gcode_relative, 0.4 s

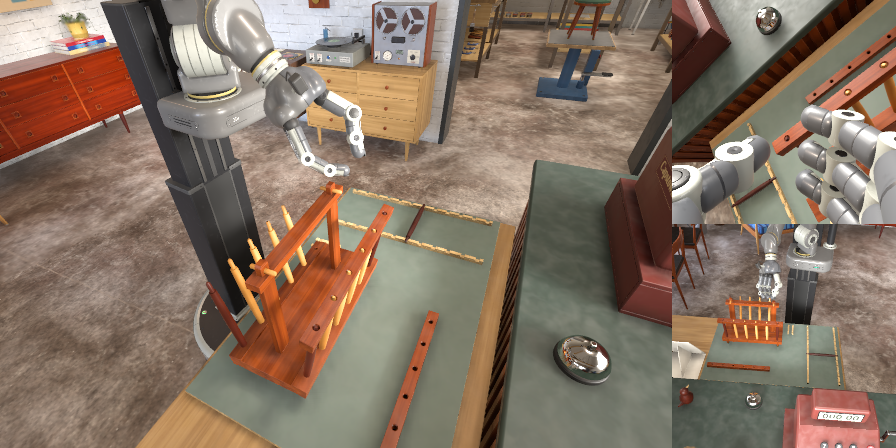R 549 -119 1197, 66 15 -74, -39 -77 -50, 22, tips 0 -24 176, 30 22 178, 0 22 178, -30 22 178. Base. Camera 856 -586 1500, -45 63 -64, 83 55 -5

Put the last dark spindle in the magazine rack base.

G91 G1 X28.5 Y70.8 Z-40.0 A4.2 B7.8 C-8.0 S22.7
